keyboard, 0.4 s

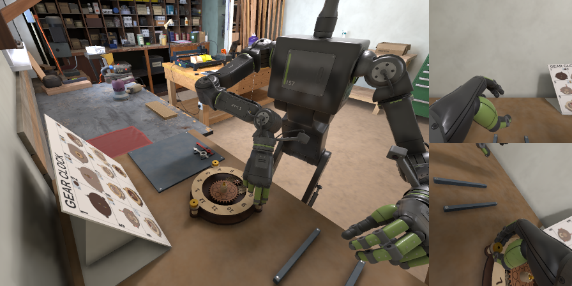R 143 453 410, 0 100 1, -28 1 -96, 17, tips 14 29 124, 24 61 125, 6 61 125, -10 43 56, -22 41 51. L 255 333 201, -81 58 -7, 35 58 74, 50, tips 15 -15 124, 23 -79 126, 6 -79 125, -10 -41 66, -21 -39 59. Base. Camera 1362, 1 54 84, 100 -2 0

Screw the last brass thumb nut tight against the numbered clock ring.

R> d1 s1 e43 x15
